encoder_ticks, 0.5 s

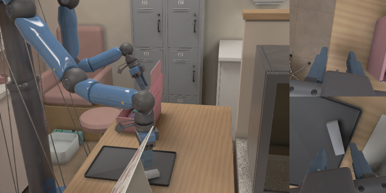R joints 22 40 53 0 -93 -50, 620 -434 84, 0 0 -100, 46 -89 0, 48. L joints 8 -9 122 4 -89 -8, 456 252 103, 41 -1 -91, -2 -100 0, 40. Torso joints 796. Base. Camera 857 -1396 730, -22 90 -38, 97 22 -3
2299,2506,2650,2050,987,1485,48,2135,1946,3436,2088,1032,1955,40,796,0,0,2048

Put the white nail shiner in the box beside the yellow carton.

2295,2511,2584,2050,1048,1468,48,2135,1947,3436,2089,1032,1955,40,796,0,0,2048
